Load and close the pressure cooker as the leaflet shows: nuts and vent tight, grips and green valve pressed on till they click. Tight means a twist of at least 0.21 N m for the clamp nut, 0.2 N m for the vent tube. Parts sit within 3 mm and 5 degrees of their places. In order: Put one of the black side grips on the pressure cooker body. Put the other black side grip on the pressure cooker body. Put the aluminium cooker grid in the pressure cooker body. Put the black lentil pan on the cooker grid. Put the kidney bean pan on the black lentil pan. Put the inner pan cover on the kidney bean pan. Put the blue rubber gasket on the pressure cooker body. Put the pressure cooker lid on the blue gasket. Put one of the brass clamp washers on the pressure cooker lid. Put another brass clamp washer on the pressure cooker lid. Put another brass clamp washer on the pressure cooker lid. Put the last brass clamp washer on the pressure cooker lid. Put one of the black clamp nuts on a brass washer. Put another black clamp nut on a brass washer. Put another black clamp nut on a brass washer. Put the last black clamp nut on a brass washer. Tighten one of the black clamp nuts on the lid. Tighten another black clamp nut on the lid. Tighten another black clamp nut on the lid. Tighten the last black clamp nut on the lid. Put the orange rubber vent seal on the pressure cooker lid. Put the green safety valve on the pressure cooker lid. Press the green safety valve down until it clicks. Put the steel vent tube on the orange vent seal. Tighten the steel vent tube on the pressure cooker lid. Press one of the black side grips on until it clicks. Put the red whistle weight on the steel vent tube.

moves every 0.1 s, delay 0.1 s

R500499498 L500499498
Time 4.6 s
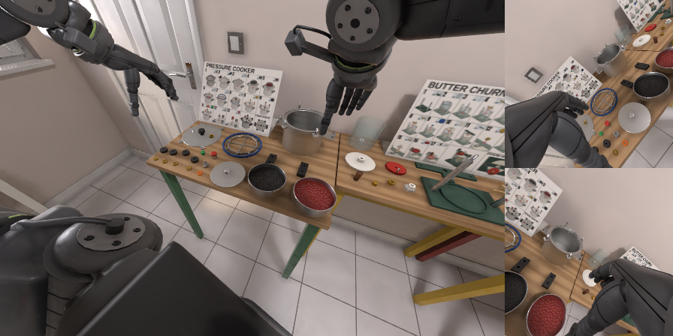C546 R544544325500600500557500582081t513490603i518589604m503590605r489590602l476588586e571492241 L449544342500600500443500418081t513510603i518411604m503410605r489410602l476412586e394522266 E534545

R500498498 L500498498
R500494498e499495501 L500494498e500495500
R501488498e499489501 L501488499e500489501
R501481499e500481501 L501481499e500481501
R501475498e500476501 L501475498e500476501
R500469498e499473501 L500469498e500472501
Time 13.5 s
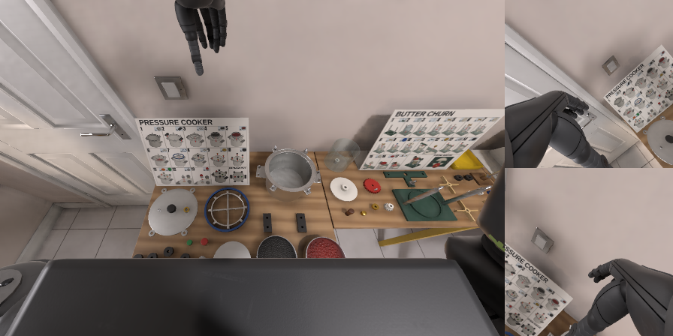C559 R482540334500600500501500600081t513490603i519589604m504590605r490544588l479552589e551488279 L394539294500600500499500400081t513510603i518411604m503410605r489410602l476412586e392517200 E500558

Rr500499487
Rr500500496
R502501498t500502501i500498501m500497500l500501496
R505510495500500501500t500507502i500495502r500500498
R508521491t500502501i500497501r500500499
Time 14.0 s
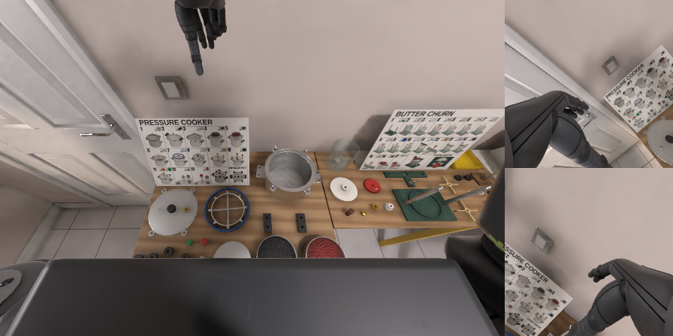C559 R482540334500600500501500600081t513490603i520589604m505589605r491534556l482532552e551488279 L394539294500600500499500400081t513510603i518411604m503410605r489410602l476412586e392517200 E500558

R514537485500500503500t500501500m500498500
R518549480500500504500e519506509
R521558477500500505500e522510513
R522562475500500506500e523517520
R522564475500500506500e519517520
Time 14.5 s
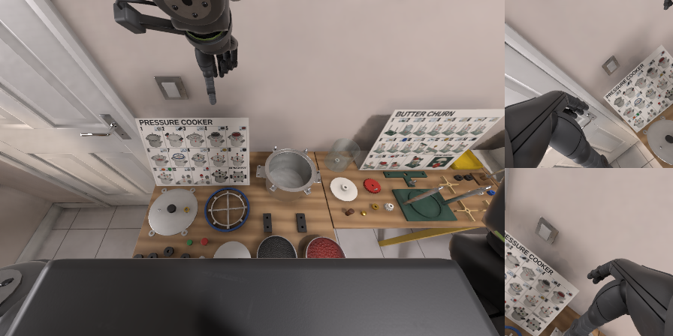C559 R486554329496600500501500600081t513492604i520586605m505586605r491534555l482533550e558489281 L394539294500600500499500400081t513510603i518411604m503410605r489410602l476412586e392517200 E500558

R522565475499500507500e519524525
R522565475499500507500e521535533
R522565474499500508500e521542536
R522565475500500508500e517544535
R522565475500500508500e511543531
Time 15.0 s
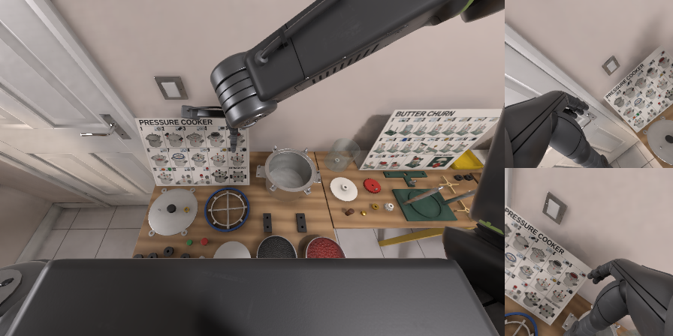C559 R494580320487599500501500600080t513493604i520586605m505586605r491534555l482533550e566499292 L393539294500600500499500400081t513510603i518411604m503410605r489410602l476412586e392517200 E500558

R522565475500500508500e507545529
R522564474500499508500e507550528
R522564474500499509500e507557526
R522565474500500509500e512566525
R522565474500500509500e522582520
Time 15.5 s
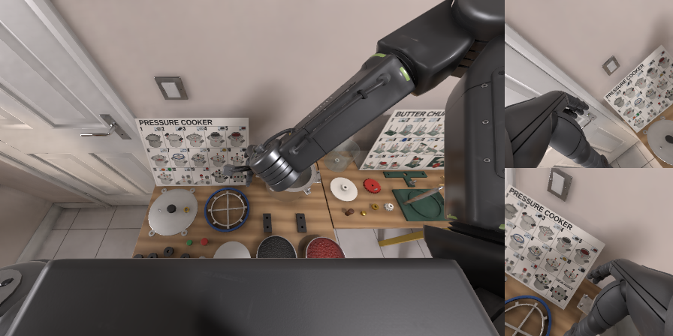C559 R502606310476597500501500600080t513493604i520586605m505586605r491534555l482533550e570518304 L393539294500600500499500400081t513510603i518411604m503410605r489410602l476412586e392517200 E500558

R522565474500500508500e534596511
R522565474500500508500e543602498
R522565474500500507500e549602483
R522565474500500507500e550596469
R522565475501500506500e549587458
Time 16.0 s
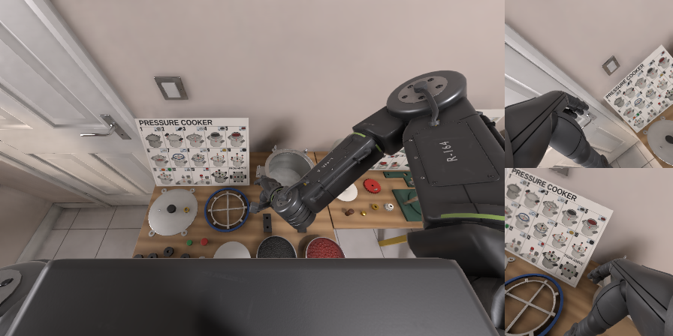C559 R509632300465594500500500600080t513493604i520586605m505586605r491534555l482533550e582554307 L393539294500600500499500400081t513510603i518411604m503410605r489410602l476412586e391517200 E500558

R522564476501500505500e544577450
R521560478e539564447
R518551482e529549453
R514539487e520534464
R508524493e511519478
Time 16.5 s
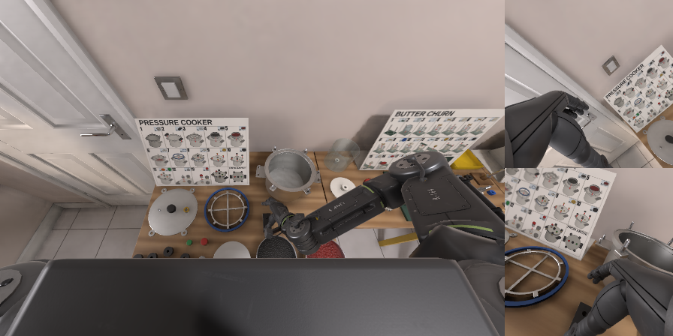C559 R517657291460592500500500600080t513493604i520586605m505586605r491534555l482533550e598584289 L393539294500600500499500400081t513510603i518411604m503410605r489410602l476412586e391517200 E500558

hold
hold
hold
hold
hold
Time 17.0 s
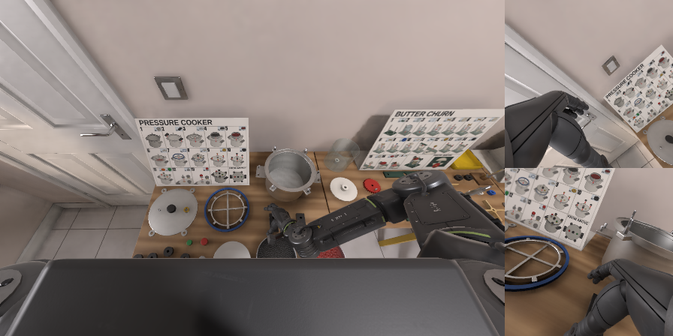C559 R519663290460591500500500600080t513493604i520586605m505586605r491534555l482533550e601589284 L393539294500600500499500400081t513510603i518411604m503410605r489410602l476412586e391517200 E500558

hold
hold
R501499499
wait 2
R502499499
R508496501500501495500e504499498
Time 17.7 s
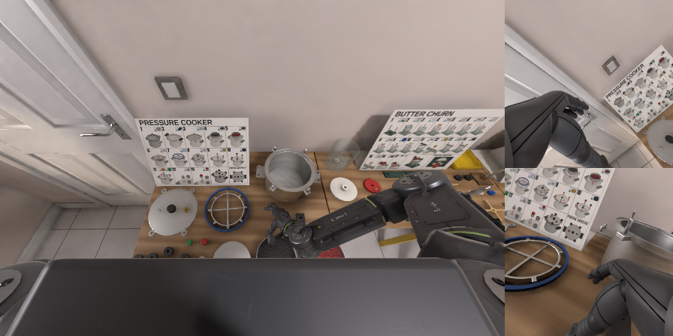C559 R519663290460592500500500600080t513493604i520586605m505586605r491534555l482533550e601589284 L393539294500600500499500400081t513510603i518411604m503410605r489410602l476412586e391517200 E500558

R514492502500502489500e506499496
R518490503499503483500e505501495
R516490502499503481500e503508490
R506491499499502484500e507530462
R508493500500502486500e513548427
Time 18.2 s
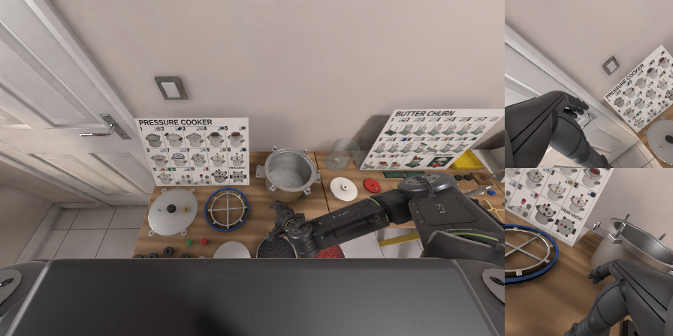C559 R524660291476597501503500600080t513493604i520586605m505586605r491534555l482533550e603589282 L393539294500600500499500400081t513510603i518411604m503410605r489410602l476412586e391517200 E500558

R504494500501501489500e507562397
R516497502501502488500e495561378
R528503500501503487500e489544390
R536508498500504486500e492523418
R533513496501503489500e496508447
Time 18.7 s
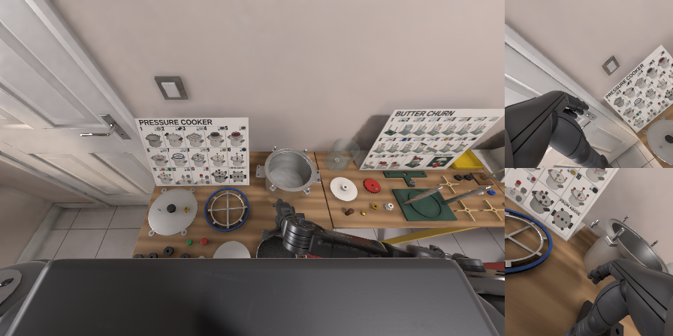C559 R528658291492600499505501600080t513493604i520586605m505586605r491534555l482533550e603610248 L393539294500600500499500400081t513510603i518411604m503410605r489410602l476412586e391517201 E500558

R523516496e498503465
R514514498e498502477
R507509499
hold
R501501499
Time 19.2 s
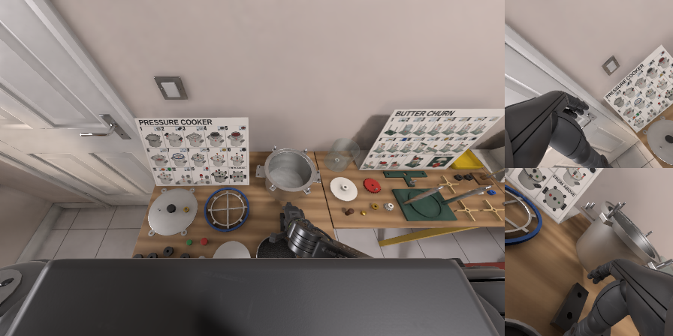C559 R536663290499600500507500600080t513493604i520586605m505586605r491534555l482533550e602612232 L393539294500600500499500400081t513510603i518411604m503410605r489410602l476412586e391517200 E500558

hold
hold
R500507500
R500514500
R499519500
R500520500
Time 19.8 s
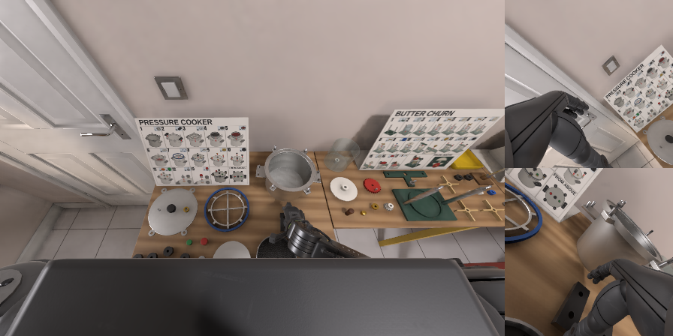C559 R536665290500600500507500600080t513493604i520586605m505586605r491534555l482533550e602612231 L393539294500600500499500400081t513510603i518411604m503410605r489410602l476412586e391517200 E500558

R500517500
R501513500
hold
hold
R501501499
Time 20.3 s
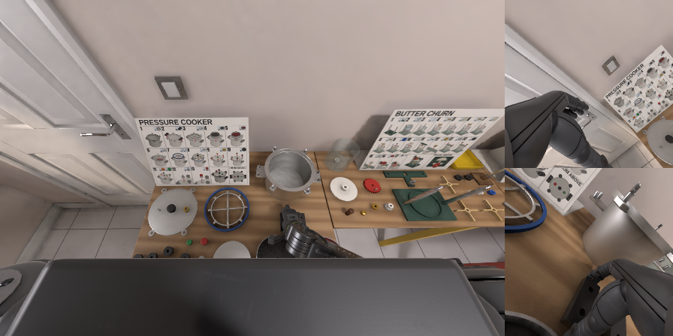C559 R536671290500600500507500600080t513493604i520586605m505586605r491534555l482533550e600613231 L393539294500600500499500400081t513510603i518411604m503410605r489410602l476412586e391517200 E500558

Rt500505501i500498500m500497500
Rt500507501i500493500m500492500
Ri500491500m500495500
Rt500504500i500497500m500495500
Rt500506501m500497500
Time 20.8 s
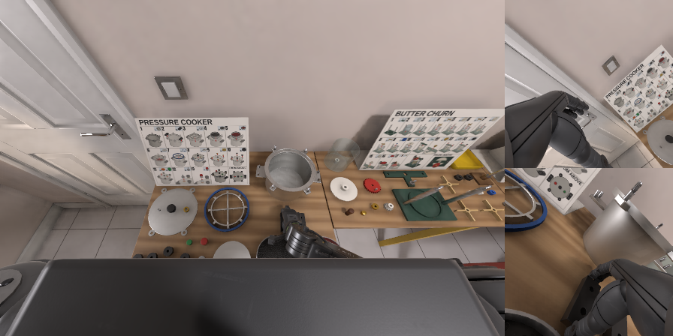C559 R536671290500600500507500600070t513497605i520579605m505580605r491534555l482533550e600613231 L393539294500600500499500400081t513510603i518411604m503410605r489410602l476412586e391517200 E500558

Rt500520501i500494501m500491500r500500498l500500498
Rt501533499i499486501m500485499l501500498
R500500500t501534497i499483501m500483498r500500498l501500498
Rt502534497i499482501m499481498r500500498l501500498
Rr500500498
Ri499482500r500500498l500500498
Rr500500498l500500498
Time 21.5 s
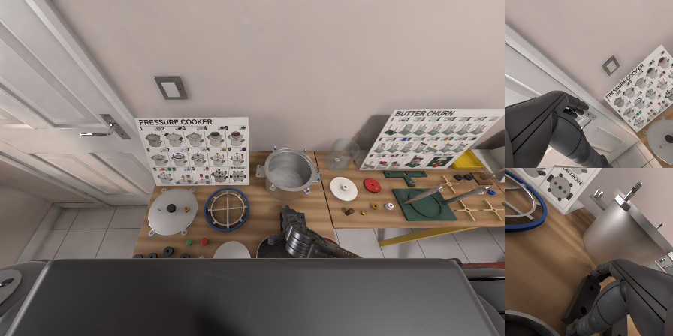C559 R535671290500600500507500600066t513501605i520579606m505580605r492534552l482533547e600613231 L393539294500600500499500400081t513510603i518411604m503410605r489410602l476412586e391517200 E500558

hold
Rr500500498l500501498
hold
R502495500
R504486500m500482498r500501499l500501498
R509478501
R517473501
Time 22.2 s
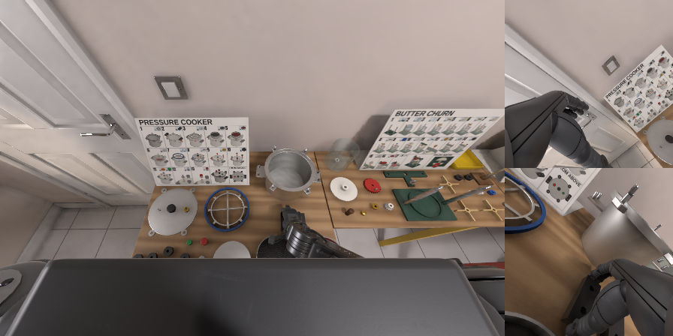C559 R536669290500600500507500600066t513501605i520579606m505579605r492534548l482535543e601613231 L393539294500600500499500400081t513510603i518411604m503410605r489410602l476412586e391517200 E500558

R530473503e529476504
R544476504r500501499e539464504
R554479508500501500500e544455506
R559482512e544449506
R556482517500502499500e539449509
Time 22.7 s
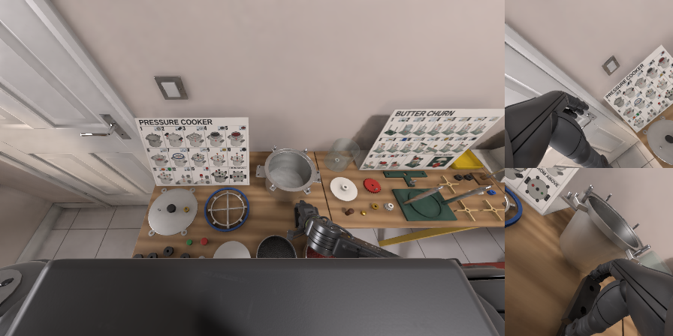C559 R550659292499600500507500600066t513501605i520579606m505579605r492535547l482535543e612603232 L393539294500600500499500400081t513510603i518411604m503410605r489410602l476412586e391517200 E500558

R549479522e531453512
R540473527500502499500
R532465531
R525461536500502500500
R520461543
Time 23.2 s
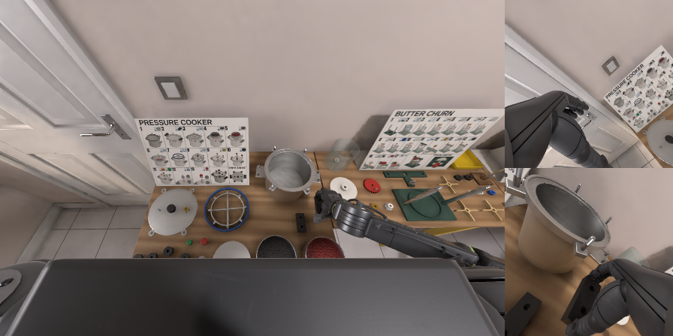C559 R568650302500600500510500600066t513501605i520579606m505579605r492536547l482535543e625585236 L393539294500600500499500400081t513510603i518411604m503410605r489410602l476412586e391517200 E500558

R514466548500502500500
R508473553
R502483552
R497493548
R495503539
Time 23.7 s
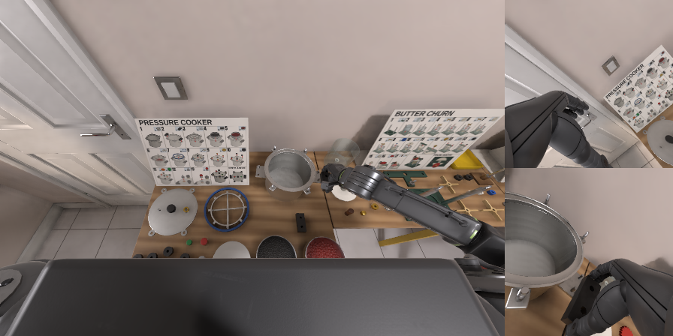C559 R572639321500600499512501599066t513501605i520579606m505579605r492536547l482535543e625583245 L393539294500600500499500400081t513510603i518411604m503410605r489410602l476412586e391517200 E500558

R494511529
R496513518
hold
hold
hold
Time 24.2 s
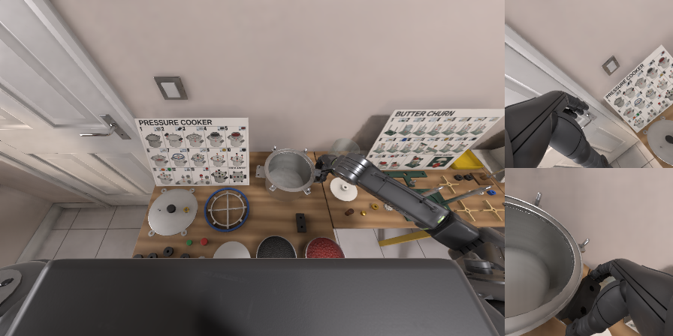C559 R571642331500600499511500599066t513501605i520579606m505579605r492536547l482535543e619592251 L393539294500600500499500400081t513510603i518411604m503410605r489410602l476412586e391517200 E500558

hold
R500500499
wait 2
R501503499500501500500t501533497
R502506498
R502508498
R501508498
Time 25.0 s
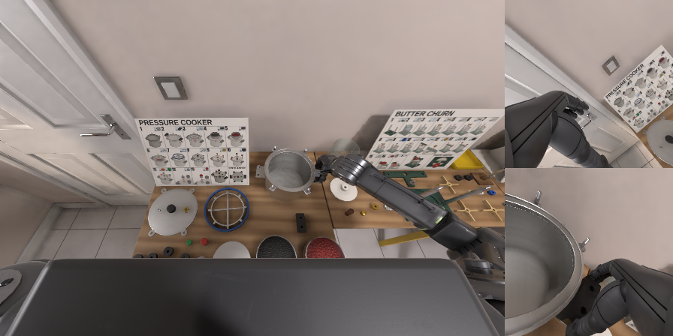C559 R571643331500600500512500599066t513501605i520579606m505579605r492536547l482535543e618592251 L393539294500600500499500400081t513510603i518411604m503410605r489410602l476412586e391517200 E500558

R500507499
R500507499
hold
hold
hold
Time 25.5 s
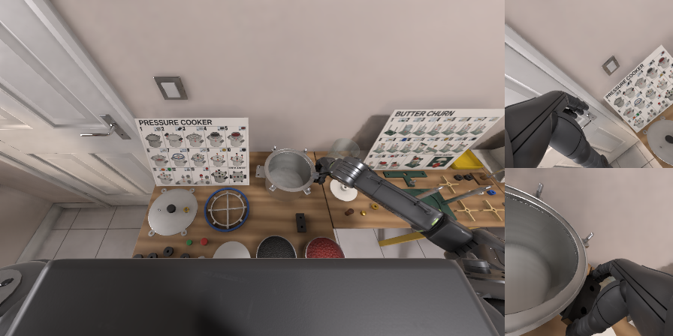C559 R571646331500600500512500599066t513501605i520579606m505579605r492536547l482535543e618593251 L393539294500600500499500400081t513510603i518411604m503410605r489410602l476412586e391517200 E500558

hold
R500503499
R500506499
R500508499
R500508499
R500507499
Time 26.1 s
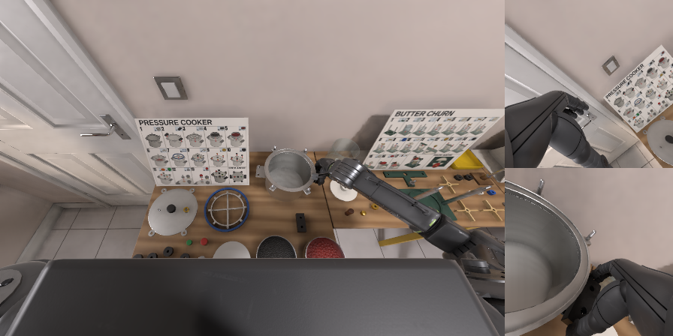C559 R571648331500600500512500599066t512501605i520579606m505579605r492536547l482535543e617594250 L393539294500600500499500400081t513510603i518411604m503410605r489410602l476412586e391517200 E500558

R500507499
R500507499
R501508499
hold
hold
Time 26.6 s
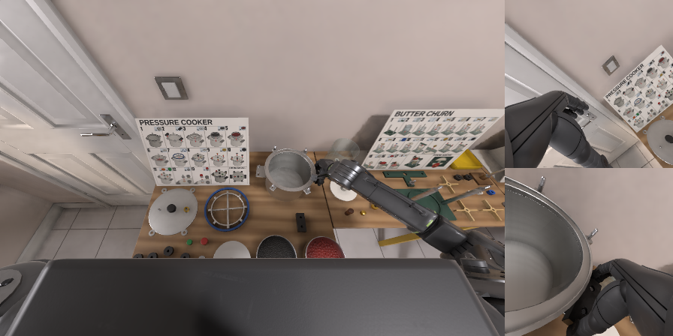C559 R571649332500600501512499599066t512500605i519579606m505579605r492536547l482535543e617595251 L393539294500600500499500400081t513510603i518411604m503410605r489410602l476412586e391517201 E500558

hold
R501508499
hold
hold
R501508499
Rt503534496
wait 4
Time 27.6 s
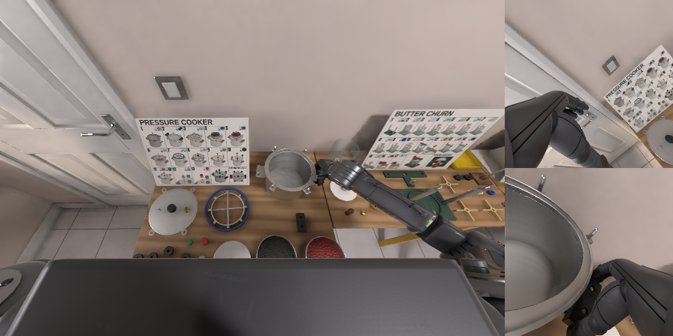C559 R571649332500600501512499599066t512500605i519579606m505579605r492536547l482535543e617595251 L393539294500600500499500400081t513510603i518411604m503410605r489410602l476412586e391517201 E500558

Li501500500r500507501l500501501
Rt504534497 Lm501500500r500532497l501517506
Li502500500m502500500r501553476l505544499
Lr502545460l506552476
Lr501522459l504534460
hold
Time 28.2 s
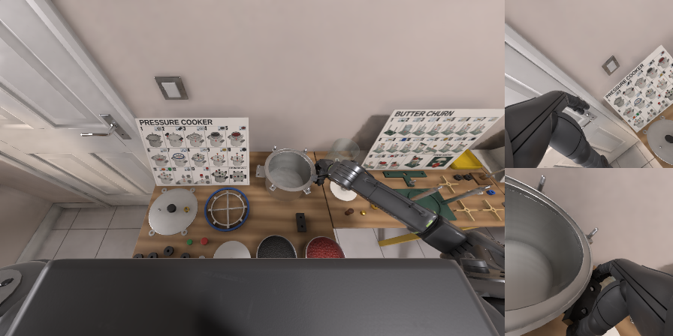C559 R571649332500600501512499599066t512500605i519579606m505579605r492536547l482535543e617595251 L393539294500600500499500400081t513510603i520411604m505410605r491466571l482464575e391517201 E500558

Ll500500485
hold
R500505499 Lr500500499
R500501499 Ll500500499
R500499499t502517501i499491501m500491500
R500498499t500499500i500499500m500499500
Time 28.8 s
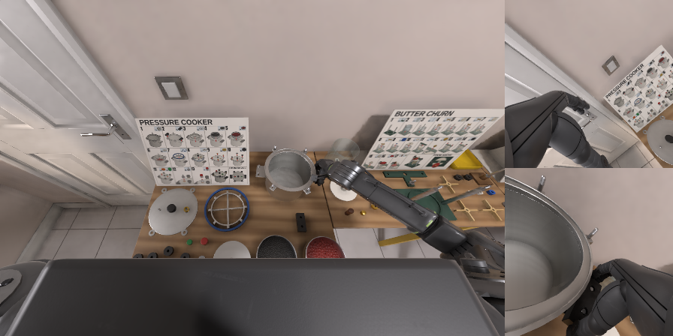C559 R571649332500600501512499599066t512500605i519579606m505579605r492536547l482535543e617595251 L393539294500600500499500400081t513511603i520411604m505410605r491467556l482468551e391517201 E500558

Ri500501500m500501500
Rt500499500i500502500m500502500
Rt500499500i500502500m500502500
Rt500498500i500502500m500502500
hold
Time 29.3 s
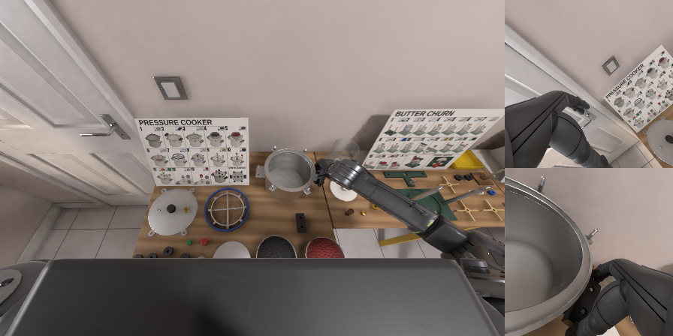C559 R571649331500600500512500599072t512497604i519582605m505582605r492536547l482535543e617595250 L393539294500600500499500400081t513511603i520411604m505410605r491467556l482468551e391517200 E500558

R501500499m500502500
Rt500497500i500503500m500504500r500498502l500499501
R501499499r500499505l500498504
Rt501498500m500502500r500499504l500499503
Rl501499505
R500494499r500500502
R501486499l501500503
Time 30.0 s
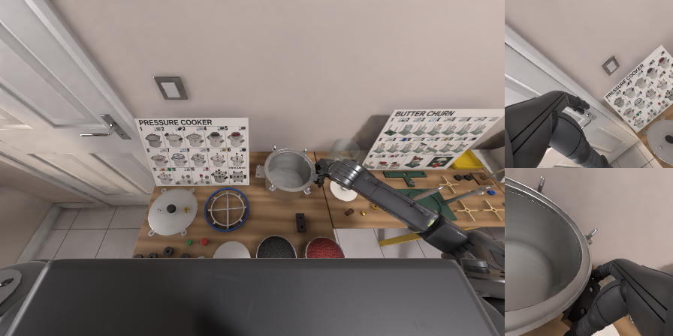C559 R571649331500600500512500599081t513492604i520586605m505586605r492534551l482533546e617594250 L393539294500600500499500400081t513511603i520411604m505410605r491467556l482468551e391517200 E500558

R503481498r500500502
R508481495r500500502l500500501
R516484491500498500500
R526486486500493500500r500500502e525462486
R532488483500487500500
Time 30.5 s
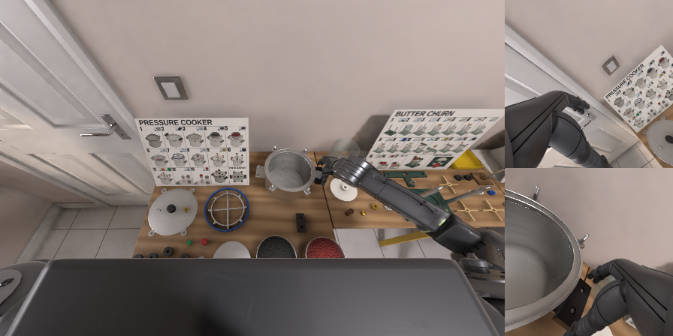C559 R573643330500600500512500599081t513493604i520586605m505586605r492534554l482533550e620591249 L393539294500600500499500400081t513511603i520411604m505410605r491467556l482468551e391517200 E500558

R534490482500481500500
R532491483500478501500
R530492484500476501500
R527492486499476501500
R526492487500476500500
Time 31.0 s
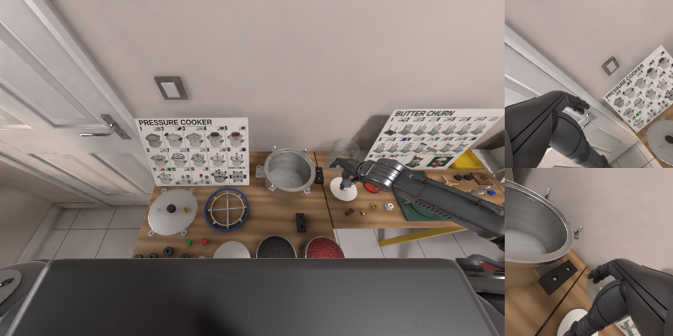C559 R585639324500600500488500599081t513493604i520586605m505586605r492534556l482533550e630570243 L393539294500600500499500400081t513511603i520411604m505410605r491467556l482468551e391517200 E500558

R525492487500476500500
R525493487500476500500
R525493487500476500500
R525493488500476500500
R526492487500476500500
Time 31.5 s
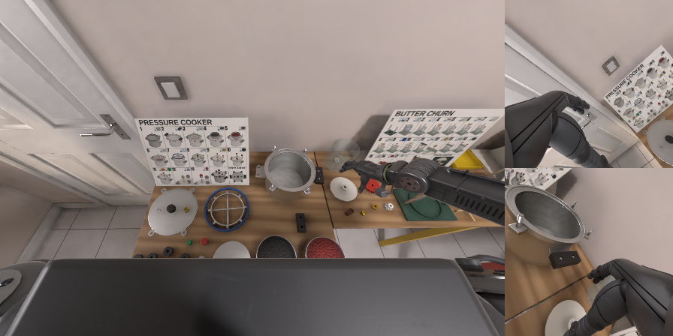C559 R595636318500600499456501590081t513493604i520586605m505586605r492534556l482533550e633554240 L393539294500600500499500400081t513511603i520411604m505410605r491467556l482468551e391517200 E500558

R528492487500476501500
R529491486501477501500
R529491485501479501500
R524491487501484501500
hold
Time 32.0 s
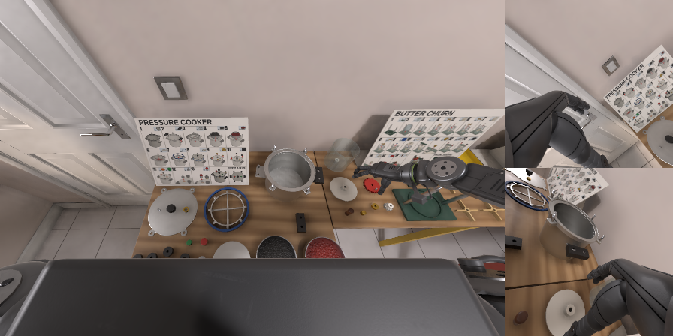C559 R606633313500600500430500571081t513493604i520586605m505586605r492534556l482533550e633546239 L393539294500600500499500400081t513511603i520411604m505410605r491467556l482468551e391517200 E500558

hold
hold
hold
hold
hold
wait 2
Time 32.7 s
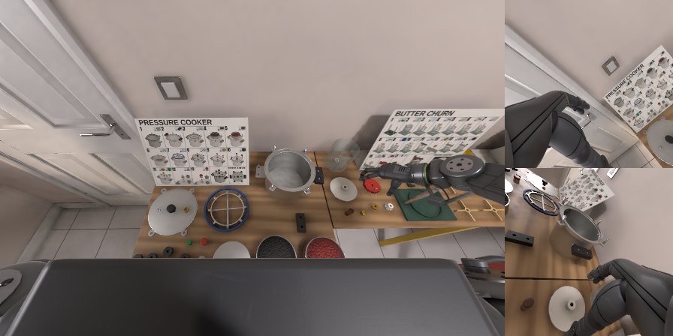C559 R610632311500600500424500565081t513493604i520586605m505586605r492534556l482533550e633545238 L393539294500600500499500400081t513511603i520411604m505410605r491467556l482468551e391517200 E500558

R499500499
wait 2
B498503500
B492513500
B483526500
B476538500
B471546500
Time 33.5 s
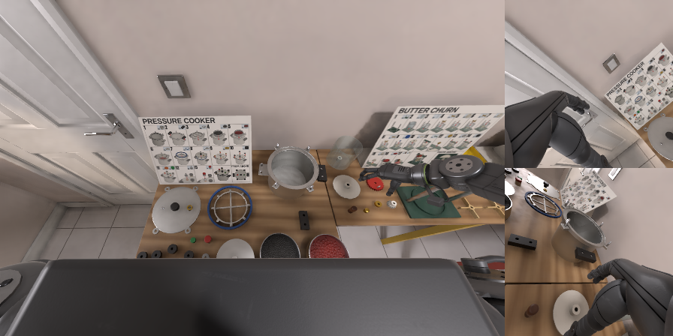C559 R608633310499600500424499565081t513493604i520586605m505586605r492534556l482533550e631545237 L392538294499600499499499400081t513511603i520411604m505410605r491467556l482468551e390517199 E500558

B469549500
B470546500
B475539500
B483527500
B492513500
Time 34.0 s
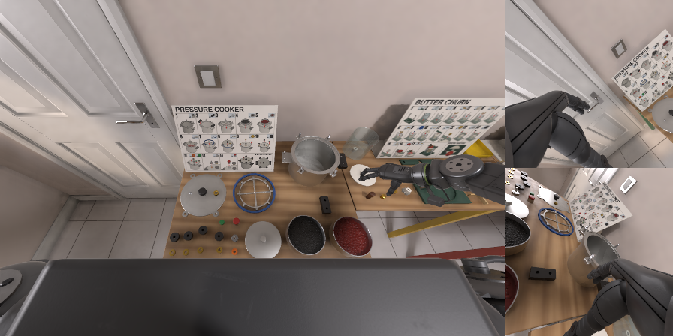C558 R611631311500600500424500565081t513493604i520586605m505586605r492534556l482533550e636545240 L394539295500600500499500400081t513511603i520411604m505410605r491467556l482468551e394517203 E500558

hold
hold
hold
hold
hold
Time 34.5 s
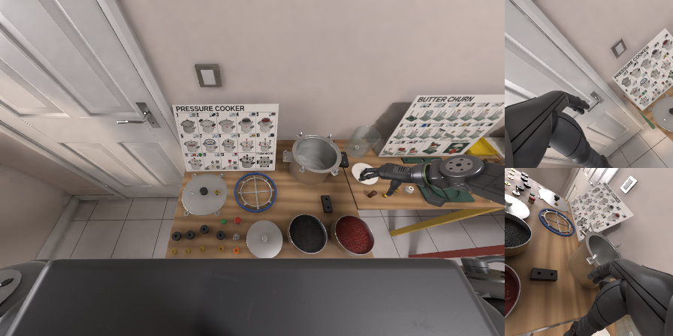C559 R609633311499600500424500565081t513493604i520586605m505586605r492534556l482533550e631545237 L393539294500600500499500400081t513511603i520411604m505410605r491467556l482468551e389517200 E500558

hold
hold
hold
hold
R494508499500505499500
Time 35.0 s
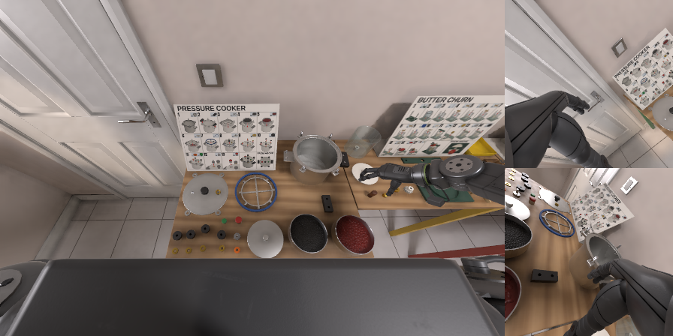C559 R610632311500600500424500565081t513493604i520586605m505586605r492534556l482533550e633545238 L393539294500600500499500400081t513511603i520411604m505410605r491467556l482468551e391517200 E500558

R486515498501511497500
R479521497501517496500
R478521497502520495500
R479518498503520495500
R481515499503518496500
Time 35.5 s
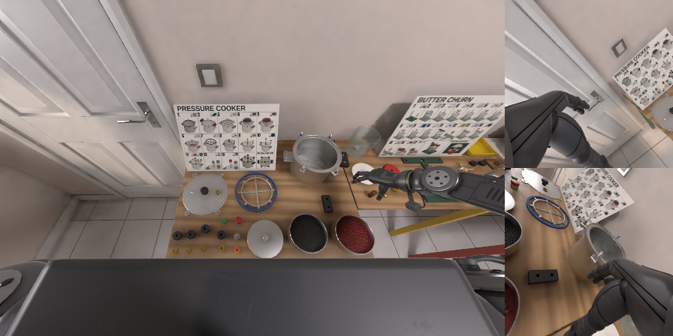C559 R605639310505600500437503578081t513493604i520586605m505586605r492534556l482533550e633546239 L393539294500600500499500400081t513511603i520411604m505410605r491467556l482468551e391517200 E500558

R483513499503517498500
R484514499503518497500
R484516499503521496500
R482517500504523494500
R481518502504525494500
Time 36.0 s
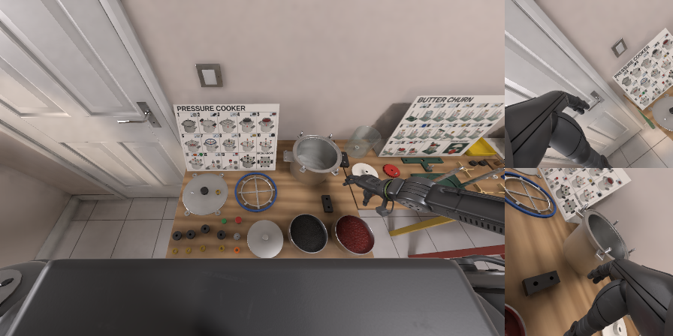C559 R598645309510599500459504591081t513493604i520586605m505586605r492534556l482533550e633552239 L393539294500600500499500400081t513511603i520411604m505410605r491467556l482468551e391517200 E500558

R479519502504525494500
R479520501504525494500e491552500
R476524499504524495500
R473528498503522495500
R474530497502517496500
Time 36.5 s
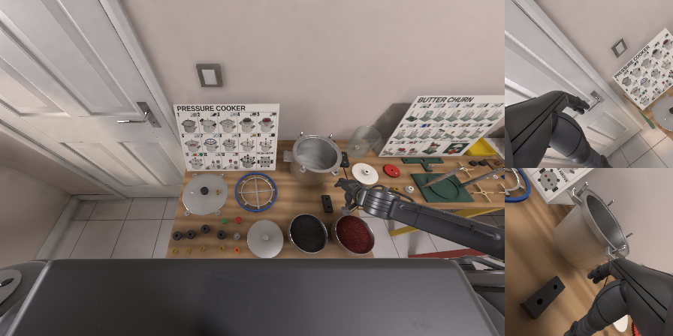C559 R590654310518598500492501600081t513493604i520586605m505586605r492534556l482533550e630569240 L393539294500600500499500400081t513511603i520411604m505410605r491467556l482468551e391517200 E500558

R478528498
R485521498
hold
hold
hold
